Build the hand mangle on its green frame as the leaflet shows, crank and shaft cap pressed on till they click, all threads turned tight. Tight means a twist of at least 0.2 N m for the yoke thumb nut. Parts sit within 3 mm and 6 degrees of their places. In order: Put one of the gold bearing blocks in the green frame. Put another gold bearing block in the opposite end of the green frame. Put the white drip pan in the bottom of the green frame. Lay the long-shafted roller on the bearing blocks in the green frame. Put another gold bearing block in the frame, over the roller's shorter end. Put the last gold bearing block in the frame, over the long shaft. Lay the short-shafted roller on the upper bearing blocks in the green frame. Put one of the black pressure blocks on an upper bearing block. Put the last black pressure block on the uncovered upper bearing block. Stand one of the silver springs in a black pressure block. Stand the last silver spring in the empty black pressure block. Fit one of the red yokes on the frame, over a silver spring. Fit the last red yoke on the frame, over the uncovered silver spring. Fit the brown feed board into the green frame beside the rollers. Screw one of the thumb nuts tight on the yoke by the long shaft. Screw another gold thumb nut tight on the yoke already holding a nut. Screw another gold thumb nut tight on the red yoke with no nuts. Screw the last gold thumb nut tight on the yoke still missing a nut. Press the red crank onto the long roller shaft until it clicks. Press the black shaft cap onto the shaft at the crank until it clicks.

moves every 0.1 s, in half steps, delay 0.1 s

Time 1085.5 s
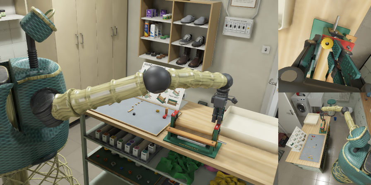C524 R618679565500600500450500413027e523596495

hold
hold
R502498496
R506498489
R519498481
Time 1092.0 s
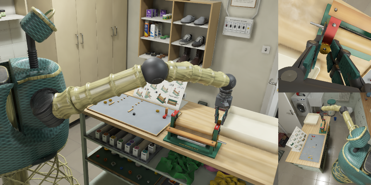C524 R622679562500600500409500542022e521590505

R499498502501534498500
R499498502500526500500
hold
hold
R499498502500500500510
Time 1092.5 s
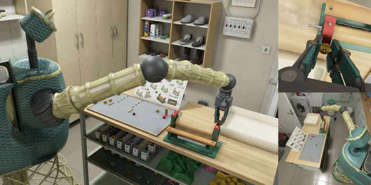C524 R622679562500600500418500557022e520589506

R499498502500500500505
hold
hold
R498500499500492500500e503504490
R499500497500454500500e505510482
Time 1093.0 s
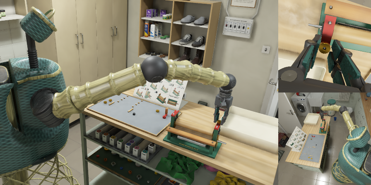C524 R622679562500600500417500555027e521590506

R499500497500412500500
R498498499500392500500e508522471
R498498504500390500500
R498498504500392500500
R499500502499392502500e507522481
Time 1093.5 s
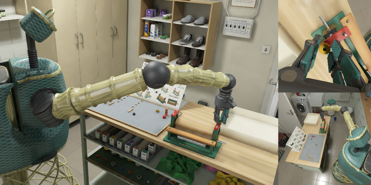C524 R622679562500600500406500466027e522594500

R499500502499394502500
R500500500500398500500e507522481
R502500496500430500500
R504498493500472500500
R515496488
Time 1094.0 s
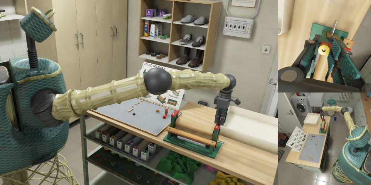C524 R623679561500600500451500413027e524599496

R527498482500500500500
R523498490
R508500502
R485498517
R464496526
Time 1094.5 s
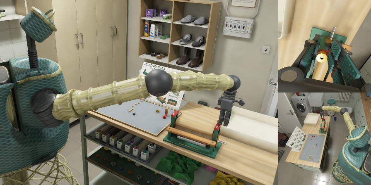C524 R626679560500600500451500413027e525600498

R452496532
R453496530e490480484
R470498514
R488498498
R509498487
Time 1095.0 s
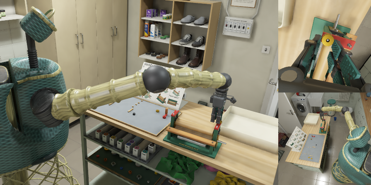C524 R618679564500600500451500413027e523596494

R523498482
R523500487
R518500491
R509500496500486500500
R502498501500470500487
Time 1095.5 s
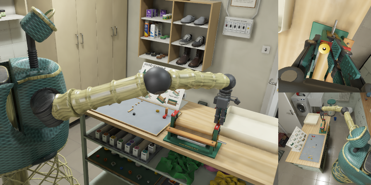C524 R622679561500600500454500411027e524598496

R498498504500508500500e500502500
R496500503498564499500e498492508
R499498502498596499500
R499498502500606500500
R499498502501610498500e493478519
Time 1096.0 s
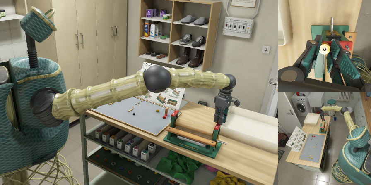C524 R622679562500600500416500446022e523596499

R499498502499612497500
R499498502498614499500e493482521
R499498502498616499500
R500498500500584500500
R499498502501542498500
